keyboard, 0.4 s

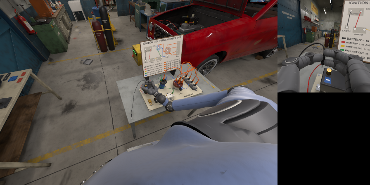R 63 708 679, -53 8 85, 85 -3 53, 1, tips 0 -14 159, 15 9 160, -15 11 160. Base. Camera 1722, 0 79 61, 100 0 0

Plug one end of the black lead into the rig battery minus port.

> d5 f13 s1 i2 e5 j2 x1
